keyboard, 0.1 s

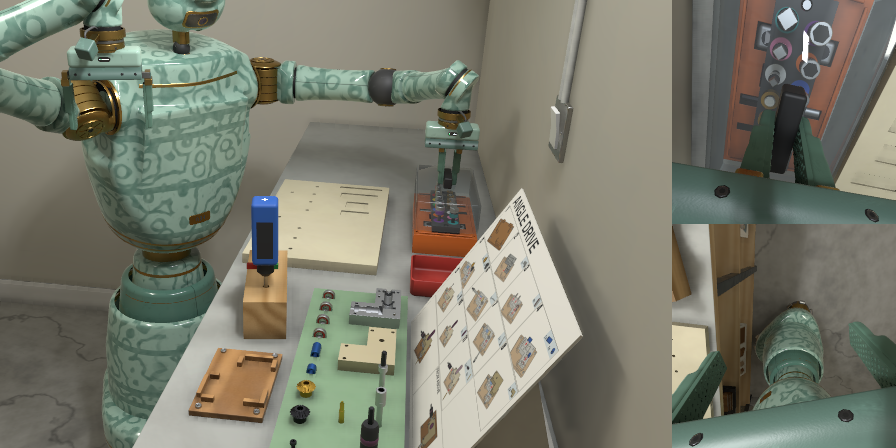R -365 319 1122, 0 100 0, -97 0 -23, 110. L 264 501 1409, 1 100 -1, -99 1 11, 17. Base. Camera 631, 2 40 92, 100 -4 0

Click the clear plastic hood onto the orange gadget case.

L> f2 x17
